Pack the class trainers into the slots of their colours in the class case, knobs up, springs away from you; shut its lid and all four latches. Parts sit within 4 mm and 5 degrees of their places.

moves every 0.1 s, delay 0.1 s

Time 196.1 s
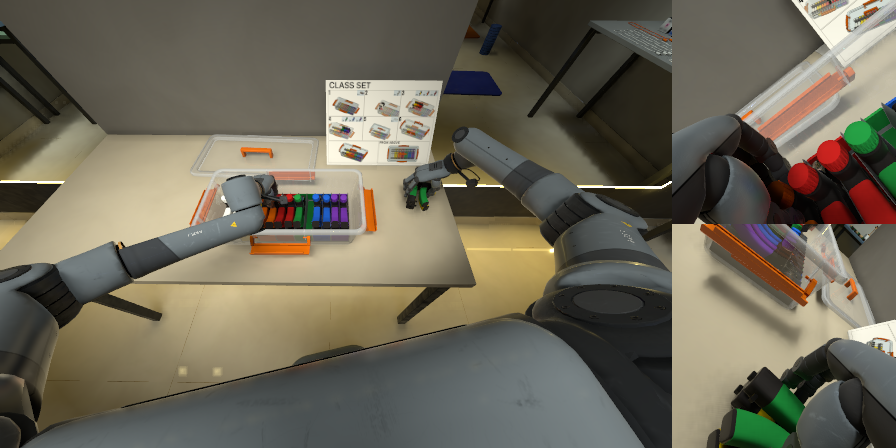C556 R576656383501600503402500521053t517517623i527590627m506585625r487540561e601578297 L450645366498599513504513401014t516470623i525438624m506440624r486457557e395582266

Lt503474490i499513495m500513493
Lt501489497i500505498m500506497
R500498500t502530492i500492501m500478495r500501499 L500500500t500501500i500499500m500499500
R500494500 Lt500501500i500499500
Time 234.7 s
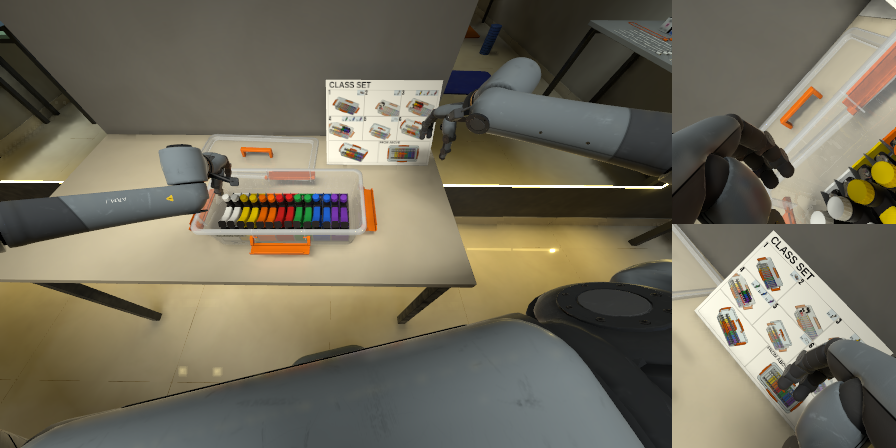C556 R571603382500600500473500596074t517501624i528592625m506592625r487540566e620542279 L418625365477597510503511401044t517483623i526423625m506423624r487460566e384547264

L498497501499501497500
L496495504497501493500
L493491507496502489500
L491489508495503487500
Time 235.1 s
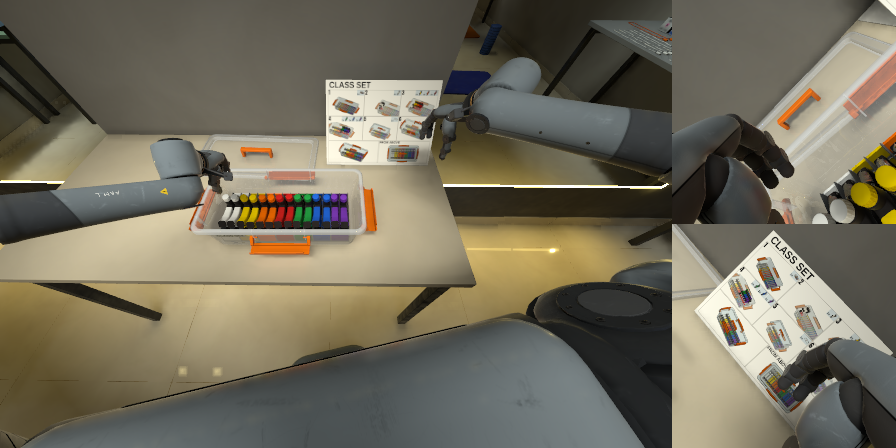C556 R571603382500600500473500596074t517501624i528592625m506592625r487540566e620542279 L417623366486599507502507400044t517483623i526423625m506423624r487460566e384545263

L492489507496503488500
L495493504497502491500
L498496502
hold
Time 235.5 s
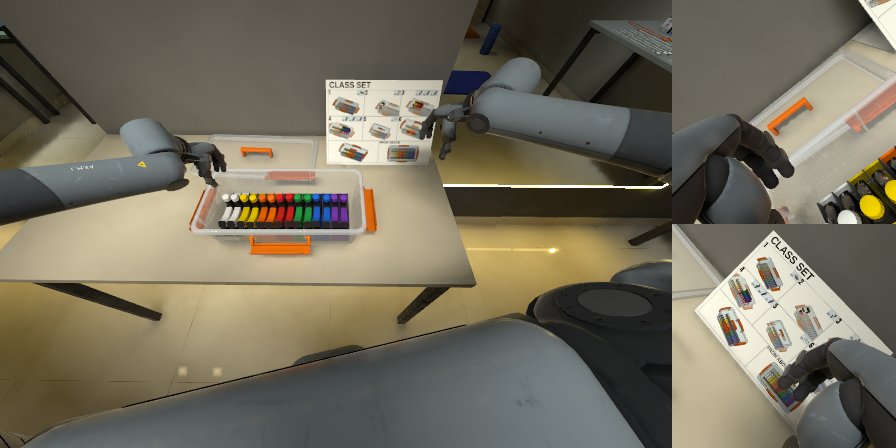C556 R571603382500600500473500596074t517501624i528592625m506592625r487540566e620542279 L415619368500600502499502400044t517483623i526423625m506423624r487460566e384541263

L500499500500500500500
L500500500
hold
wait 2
B503500502
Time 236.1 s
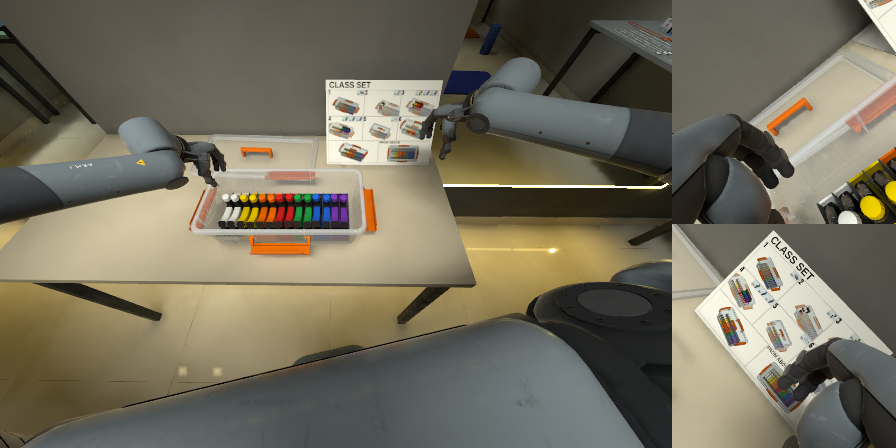C556 R571603382500600500473500596074t517501624i528592625m506592625r487540566e620542279 L415619368500600502499502400044t517483623i526423625m506423624r487460566e384541263

B513500509
B526500520
B539501531
R496503506 L496505505 B549502539
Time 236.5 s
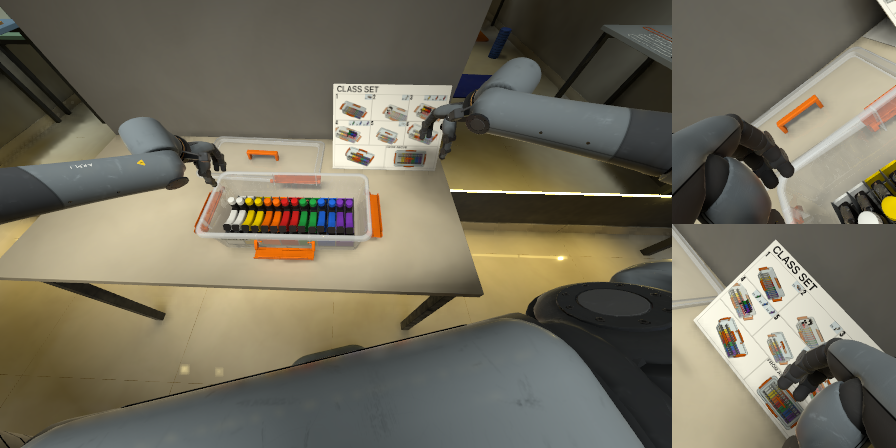C556 R570602382500600500473500596074t517501624i528592625m506592625r487540566e619542281 L415619369499600503499503400044t517483623i526423625m506423624r487460566e383542264

L496503503 B555502543
B558503544
B557502543
B553502539
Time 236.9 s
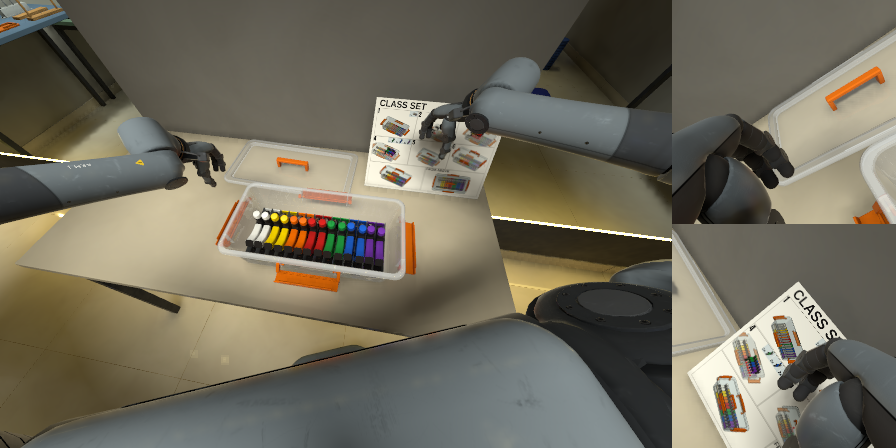C556 R570603382500600500473500596074t517501624i528592625m506592625r487540566e619542279 L414619368500600502499502400044t517483623i526423625m506423624r487460566e384541262

B545502532
B534501526
L501498497 B522501514
R503497495 L503497496
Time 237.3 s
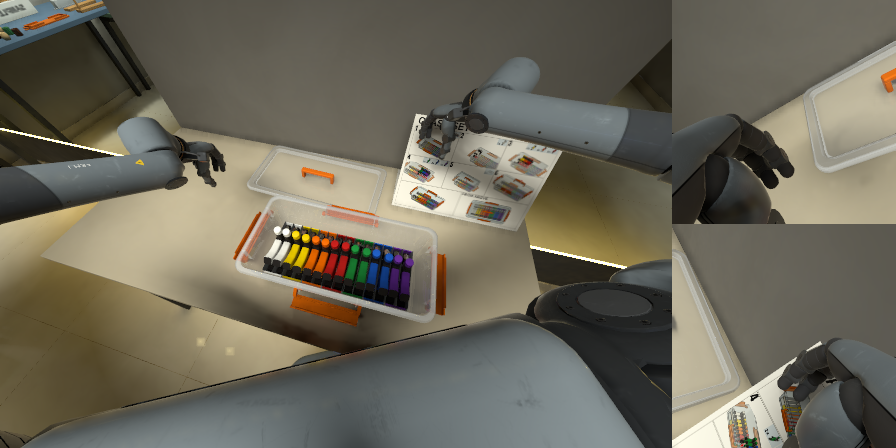C556 R570603381500600499473501596074t517501624i528592625m506592625r487540566e620542278 L415620368500600502499502400044t517483623i526423625m506423624r487460566e385541261

hold
hold
hold
hold
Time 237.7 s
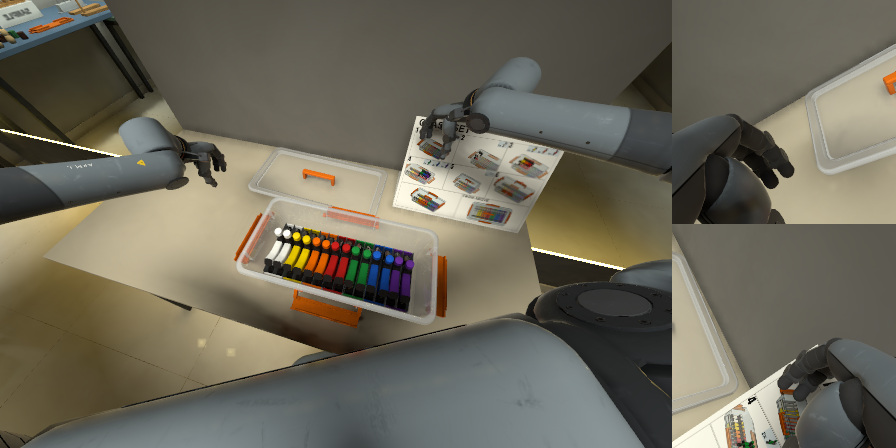C556 R570602382500600500473500596074t517501624i528592625m506592625r487540566e619542280 L415619369500600503499503400044t517483623i526423625m506423624r487460566e383542264

L498502502
hold
hold
hold
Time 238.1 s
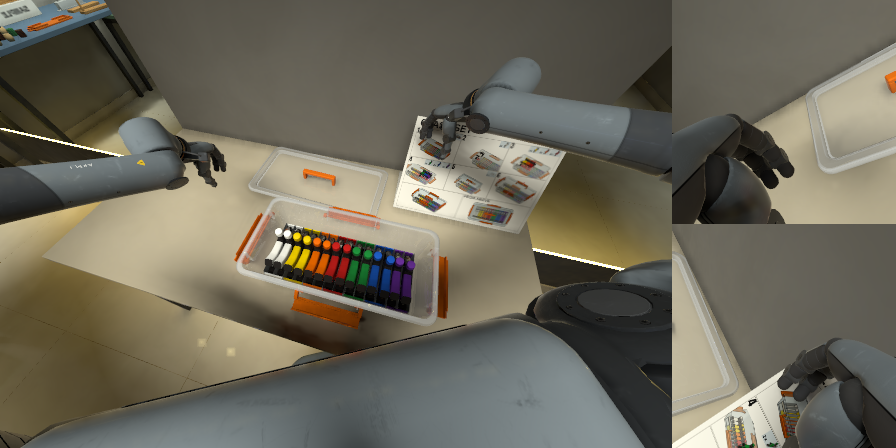C556 R571603382500600500473500596074t517501624i528592625m506592625r487540566e620542279 L415619368500600502499502400044t517483623i526423625m506423624r487460566e384542263

hold
R490504503500502500500t500503500i500497500m500497500
R479509506500504501500t500509500i499491500m500491500
R464516511500507501500t500512500i499488500m500488500
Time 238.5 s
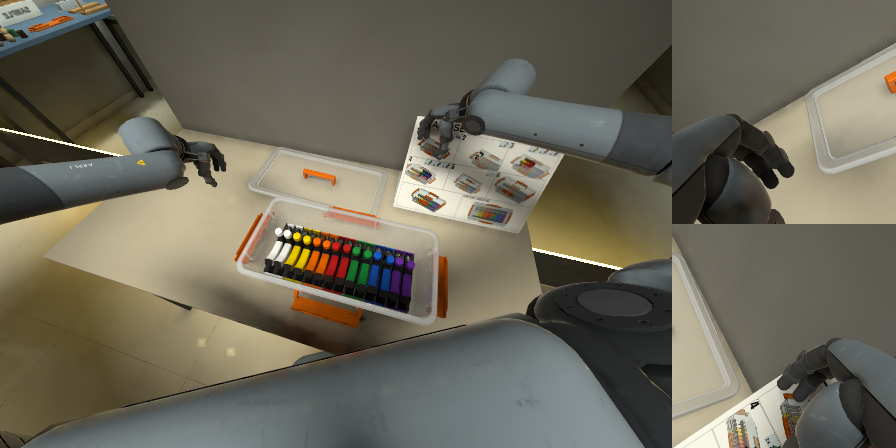C556 R566605383499600500476500597067t517504624i527588625m506588625r487540566e619545282 L415619368500600502499502400044t517483623i526423625m506423624r487460566e384542263

R453521515500509501500t500503500i500499500m500499500
R445524516500511502500t500513499i500494500m500494499r500500499
R442524517501512502500t500503500i500497500m500496500r500500501
R442523517501511502500t500503500r500500501e461533535
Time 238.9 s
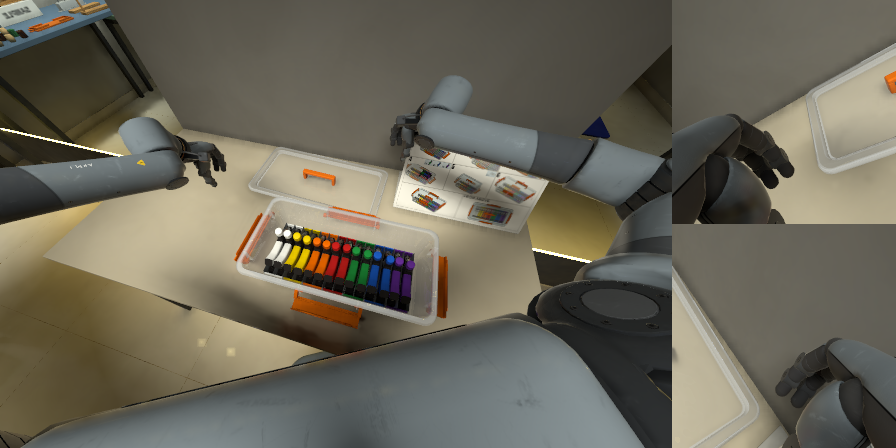C556 R544615390497600499492500600047t517516623i527580625m506580624r487540566e607562297 L415619368500600502499502400044t517483623i526423625m506423624r487460566e384542263

R442523517501511502500t501510499i500494499m500494499r500500499e456529532
R442523517501512502500t500499500i500499500m500500499r500501500e450527530
R442524517501512502500i500501500m500501500r500500501e446524526
R442524517501511502500r500500501e442521522
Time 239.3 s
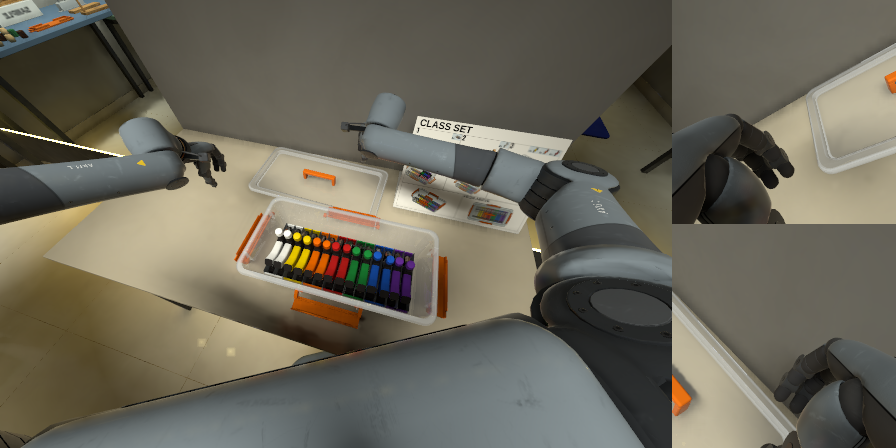C556 R518625397494600500509500600044t517517623i526578625m506578624r487541567e586573310 L415619368500600502499502400044t517483623i526423625m506423624r487460566e384542263

R442525517501511502500e438517517
R444526517501511502500e434512512
R449525515501511502500e433508507
R461519511502508502500e446505502
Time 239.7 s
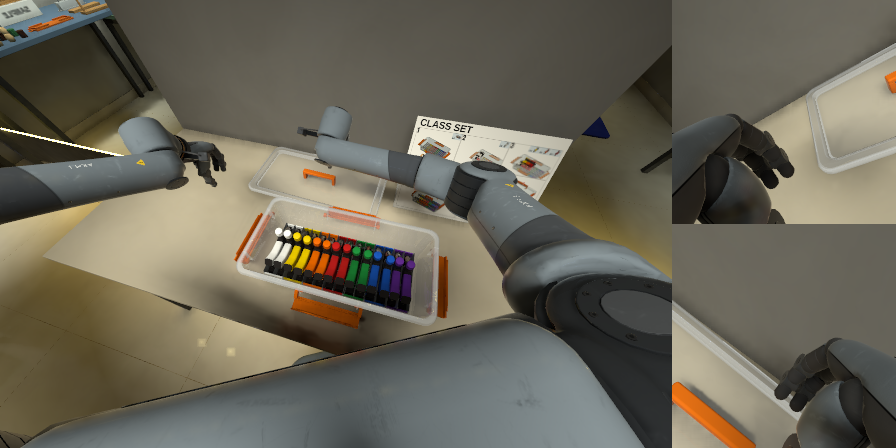C556 R494637404491600501526501597048t517514624i526579625m506579624r487540567e557579316 L415619368500600502499502400044t517483623i526423625m506423624r487460566e384541263

R475512508502505501500
R489506504501503500500
hold
hold
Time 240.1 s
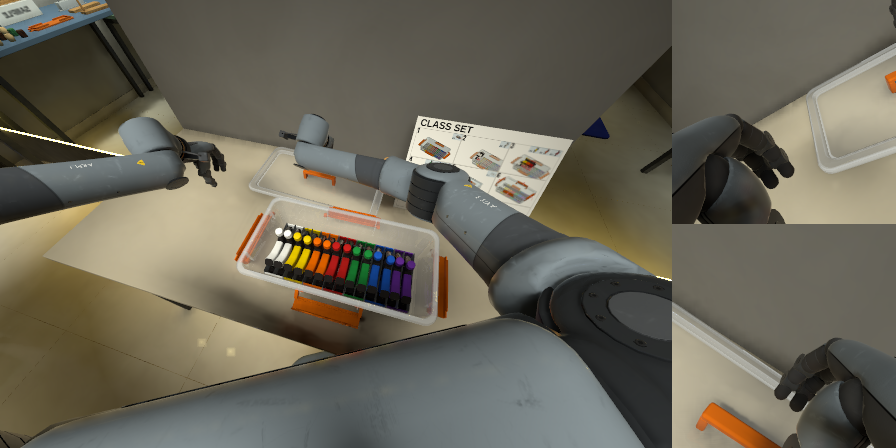C556 R487640406491600503531500595048t517514624i526579625m506579624r487540567e546579315 L415619368500600502499502400044t517483623i526423625m506423624r487460566e384542263

hold
R500507501t500504500i500497500m500497500
R501515502t500506500i500495500m500495500
R501523503500499500500m500495500
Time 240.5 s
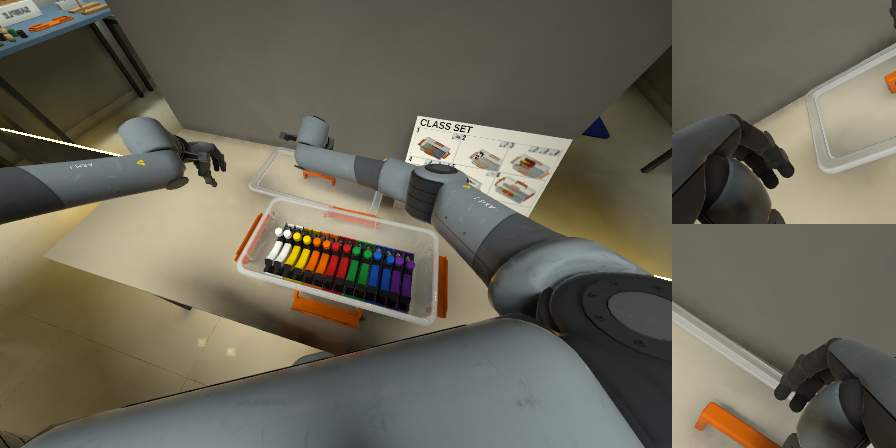C556 R487643407490600503531500595042t517517624i526577625m506576624r487540567e545580315 L415619368500600502499502400044t517483623i526423625m506423624r487460566e384542263

R500528503t500504500i500495500m500495500
R499528502t500504500i500495500m500495500
R498524501t500504500i500495500m500495500
R498515501t500504500i500495500m500495500
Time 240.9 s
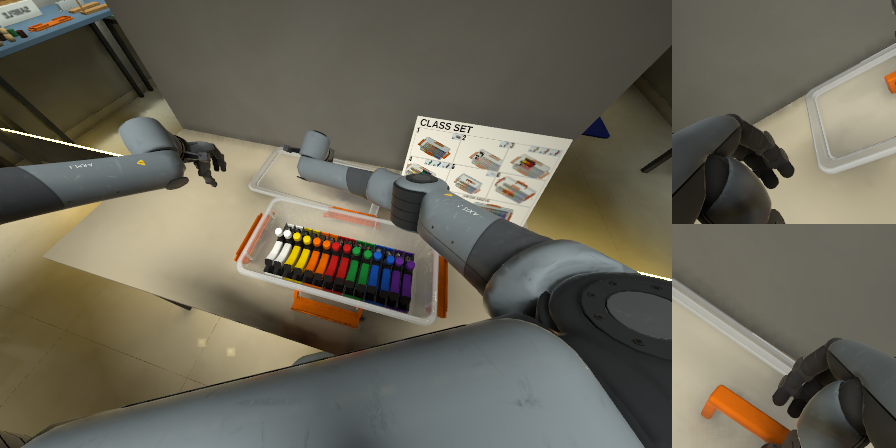C556 R487655407490600503530500595031t517522624i526570625m506570624r487540567e536583311 L415619368500600502499502400044t517483623i526423625m506423624r487460566e384542263

R499506500t500504500i500495500m500495500
R500502500t500504500i500495500m500495500
Rt500504500i500495500m500495500
Rt500504500i500495500m500495500
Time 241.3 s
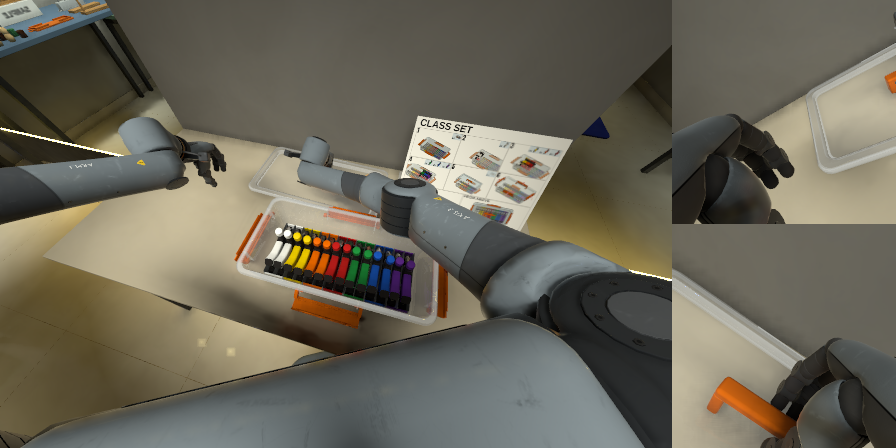C556 R487657408490599503530500595021t517527624i525565625m506564625r487540567e533584310 L415619368500600502499502400044t517483623i526423625m506423624r487460566e384542263

Rt500504500i500495500m500501500
Rt500502500i500499500m500502500
Rt501514496i499493498m500493497r500500498
Rt503529489i499485495m500485494r500500497
Rt505538481i498479491m500480491r500500497
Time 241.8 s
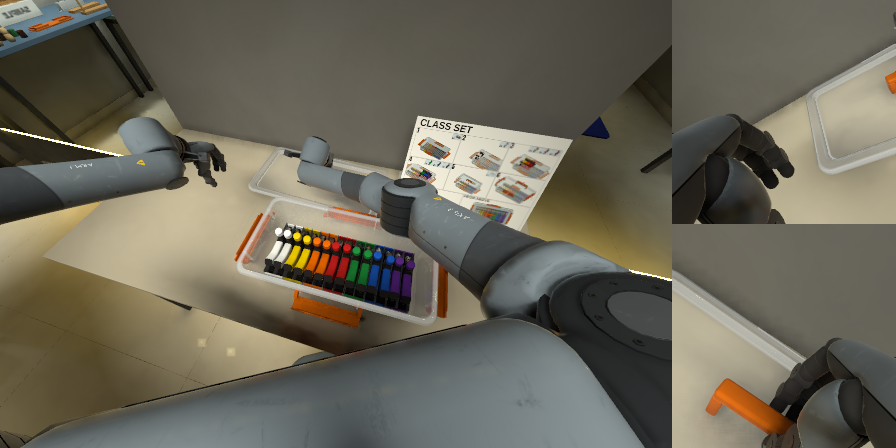C556 R487657408490599503530500595015t517530623i525562625m506562624r487540566e534584310 L415619368500600502499502400044t517483623i526423625m506423624r487460566e384542263

R500499500m500482491r500500497
Rt505538482i498479491m500481491r500500497
Rr500500497
Rr500500497
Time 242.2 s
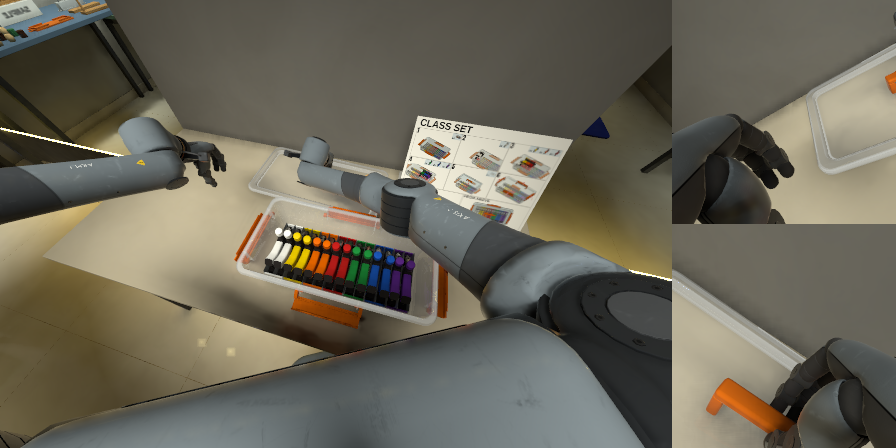C556 R487657408490600503530500595013t516531623i525561625m506561624r487540561e534584310 L415619368500600502499502400044t517483623i526423625m506423624r487460566e384542263

hold
R499499500t506538481r500501497
R499498501e495504494
Re492506492
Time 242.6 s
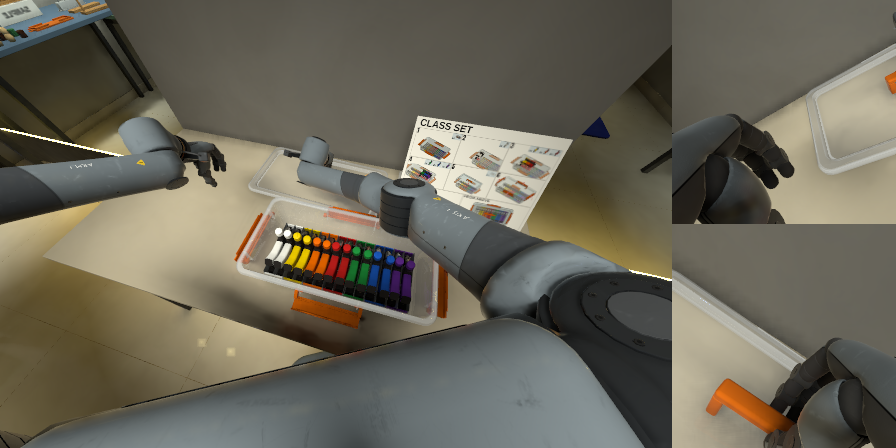C556 R486657408490599503530500596013t516531623i525561625m506561624r487541558e532584309 L415619368500600502499502400044t517483623i526423625m506423624r487460566e384541263

Rr500501499e492505492
R500498500501500501500e491505493
Re491504494
R501499500
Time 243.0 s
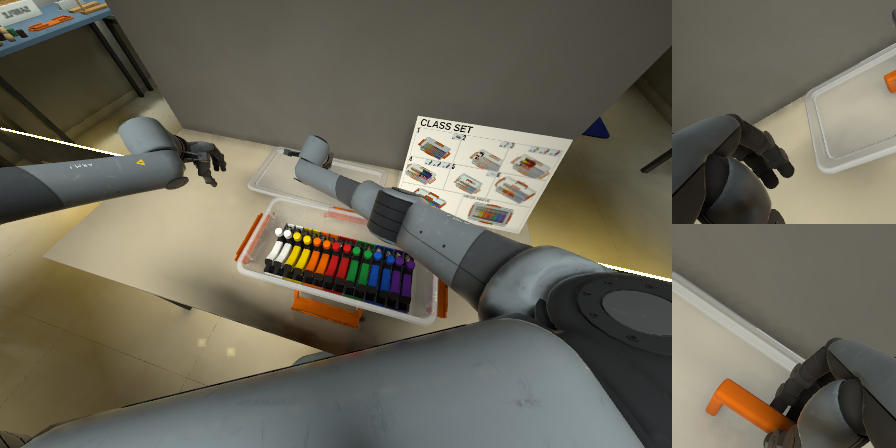C556 R487657408490599503530500596013t516531623i525561625m506561624r487542557e528586306 L415619368500600502499502400044t517483623i526423625m506423624r487460566e384542263

R500499501e490499496
R501497501e490499496 L500497498
R499494499e499502498 L499490492
R500485500e509506501 L498479484
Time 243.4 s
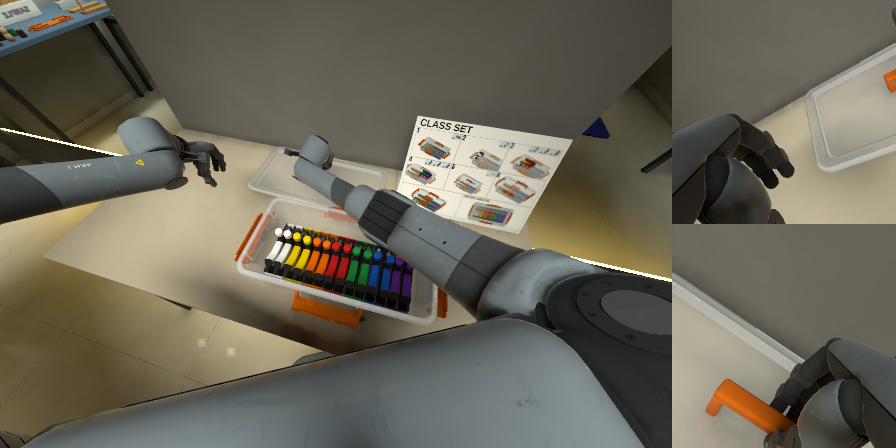C556 R487657407490599503529500596013t516531623i525561625m506561624r487542557e526587305 L415618367500600502499502400044t517483623i526423625m506423624r487460566e384540261

R500472499e516509502 L497465474
R501459499 L497455467
R501448499 L496451463
R500444499 L496452462
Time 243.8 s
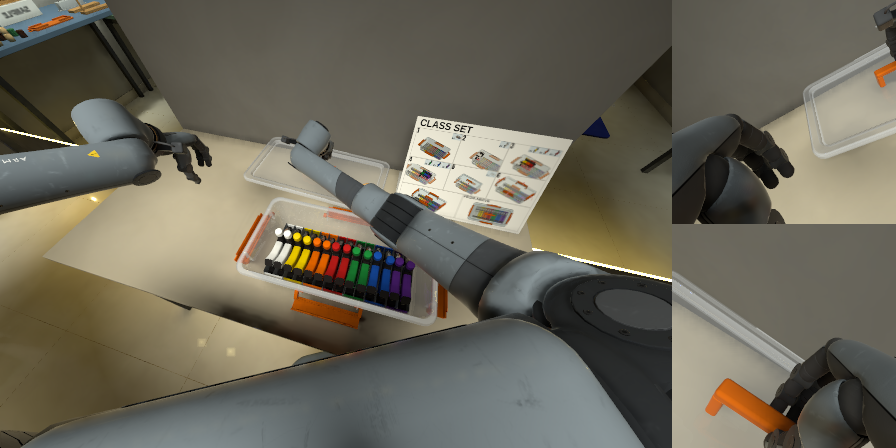C556 R487640408490599503530500596013t516531623i525561625m506561624r487542557e533590306 L413600354500600503499503400044t517483623i526423625m506423624r487460566e379532246

R499444500500500499500 L496453464
R499449496 L496460469
R496459485 L497471478
R492473472501500500500 L499483487
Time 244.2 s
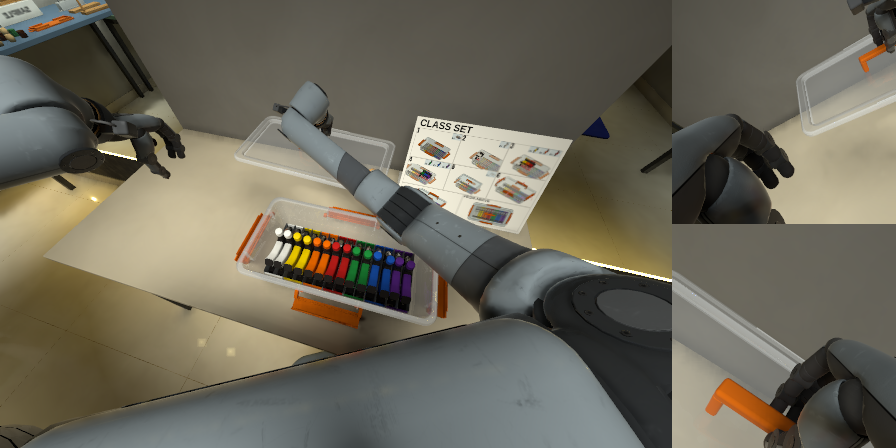C556 R486619405490599503530500596013t516531623i525561625m506561624r487542557e535589308 L412583341500600503499503400044t517483623i526423625m506423624r487460566e378526231

R488487459501499500500 L500492494
R487497450501499499500e508528480
R488501447502499499500e508528478 L500500500
R493501447e508527476
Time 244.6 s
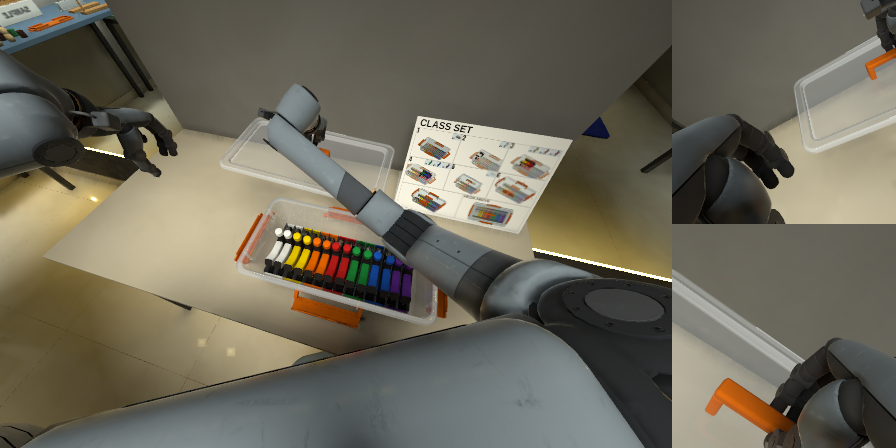C556 R481615386491599507529496596013t516531623i525561625m506561624r487542557e539600299 L412581339500600503499503400044t517483623i526423625m506423624r487460566e378526229

R501501447501499500500e512527474
R510502448501499499500e517526473
R517503449501499499500
R519503450501499499500
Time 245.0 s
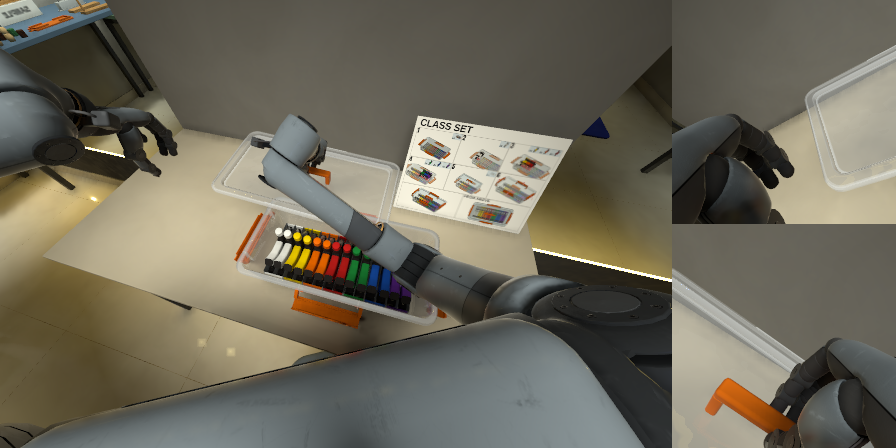C556 R485615363491599510527493596013t516531623i525561625m506561624r487542557e546612287 L412581339500600502499502400044t517483623i526423625m506423624r487460566e378526229

R519502450
R519502450501499499500
R519502450e525513470
R519503450501500499500e526510471
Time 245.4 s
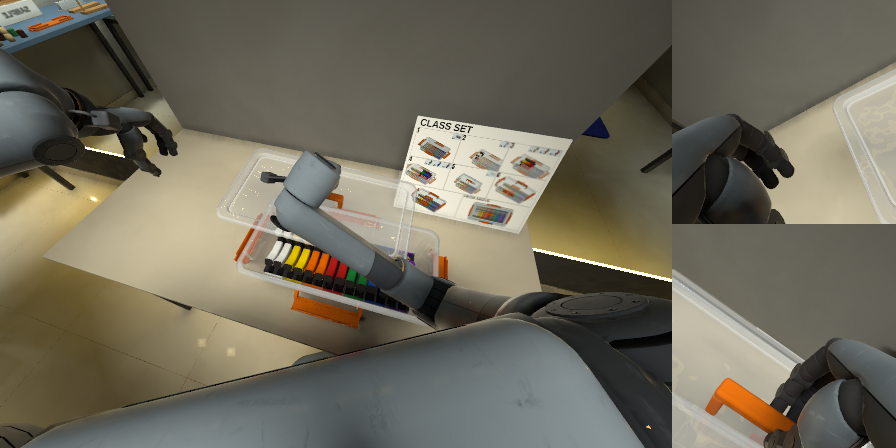C556 R494616342492599513526490596013t516531623i525561625m506561624r487542557e556619274 L412581339500600502499502400044t517483623i526423625m506423624r487460566e378526229

R520503450501500499500e525509468
R519503451501499499500t507537482m500480490r500501499e517511457
R518502453501499499500e508511445
R516501458e505507445
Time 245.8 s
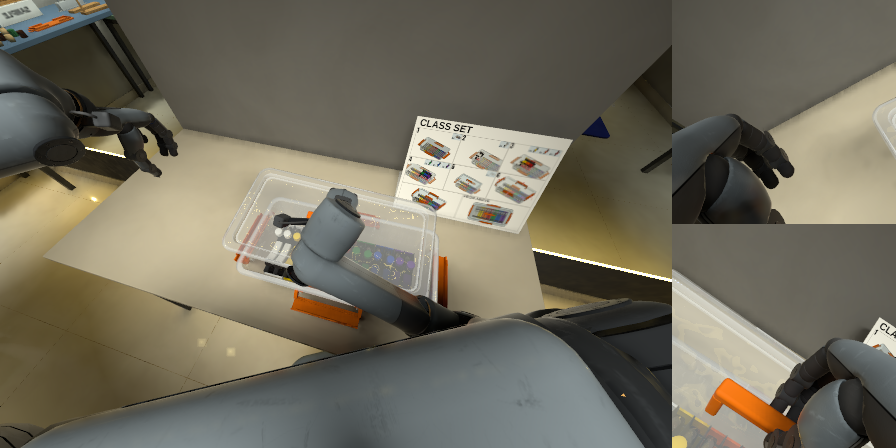C556 R502617320493599516525487596013t517531623i525561625m506561624r486543556e564624254 L412581339500600502499502400044t517483623i526423625m506423624r487460566e378526229

R511501470500500500500e510501467
R506501483e513499490
R502502493
hold
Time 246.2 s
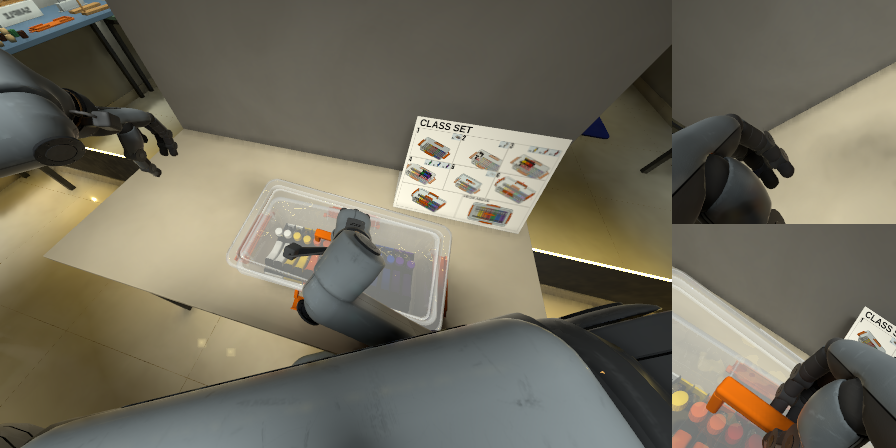C556 R506617312493598516525486596013t518531623i525561625m506560624r486543556e569624246 L412581339500600502499502400044t517483623i526423625m506423624r487460566e377526229

hold
hold
hold
R501502501501498499500e503500496
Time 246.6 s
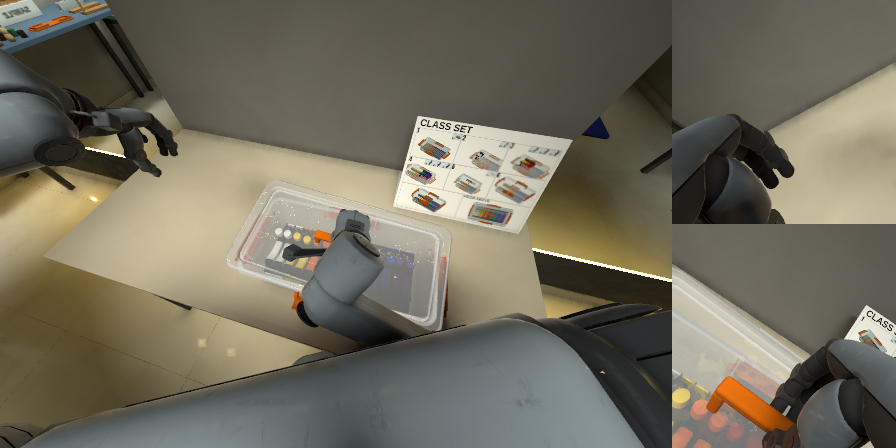C556 R506617312493599516525487596013t518531623i525561625m506560624r486543556e569624246 L412581339500600502499502400044t517483623i526423625m506423624r487460566e378526230

R501506502501496499500e505499491
R501509501500496499500e505499488
R501510501500497499500e505499488
R500510501e505499491
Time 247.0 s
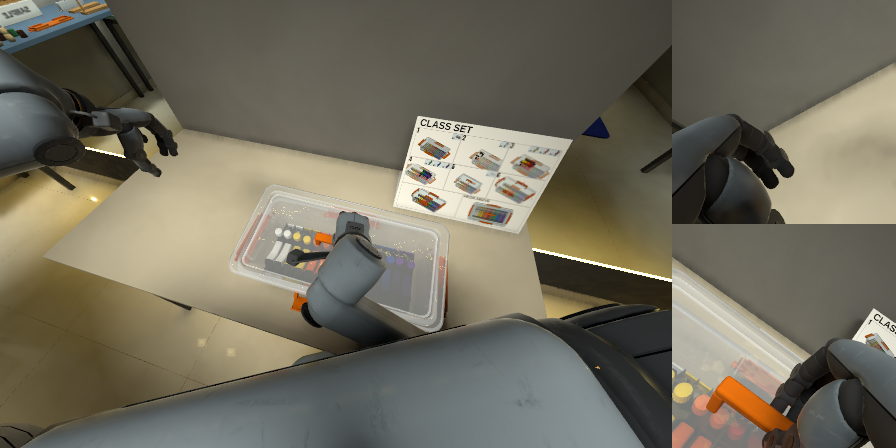C556 R506621312494599516520486597013t518531623i525561625m506560624r486543556e571623242 L412581339500600502499502400044t517483623i526423625m506423624r487460566e378526229

R500509501e505499495
R502506502e504500498
R503503504499500500500
R503502505498500501500
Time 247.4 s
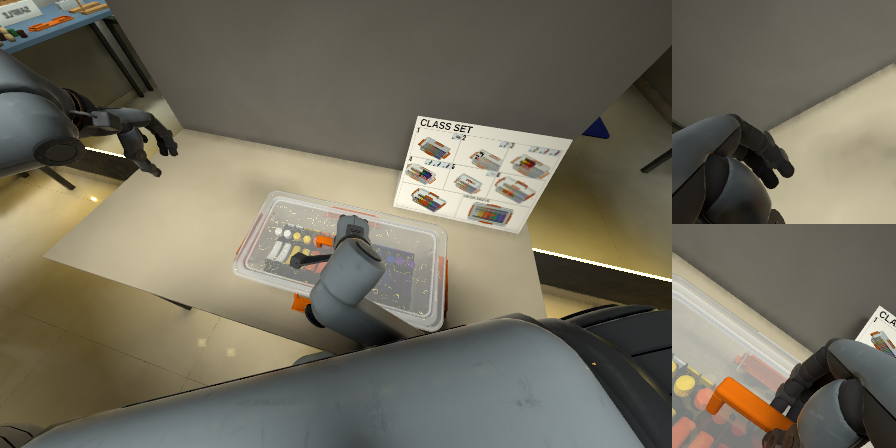C556 R507624313494599515519486597013t518531623i525562625m506560624r486543556e572623241 L412581339500600502499502400044t517483623i526423625m506423624r487460566e378526229

R502503506497500501500
R501506505495500501500
R500508504494500502500
R500507503494500502500
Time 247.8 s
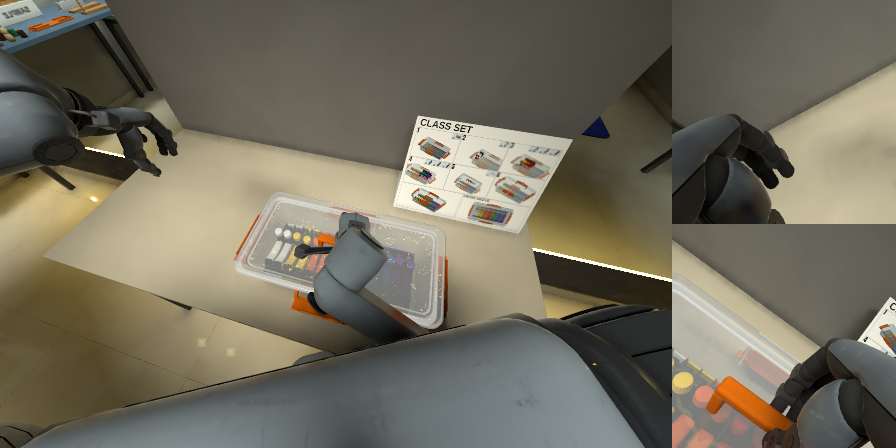C556 R507627316492599508520494598013t518531623i525562625m506560624r486543556e570623241 L412581339500600502499502400044t517483623i526423625m506423624r487460566e378526229

R501506501495500501500
R500507501
Rt504537482i498478490
hold
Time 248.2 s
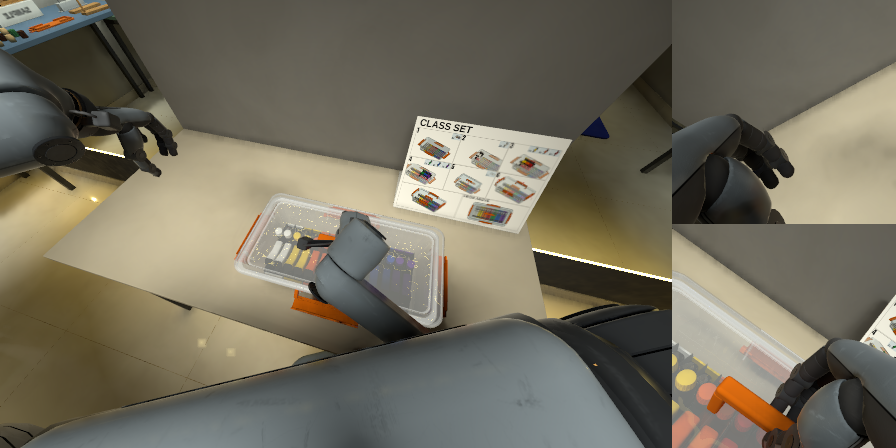C556 R507627316490599504520498598013t518531623i525561625m506560624r486543556e568624242 L412581340500600503499503400044t517483623i526423625m506423624r487460566e378526230

hold
Re506499503
Re513497510
Re517496515
R500506500e514497512
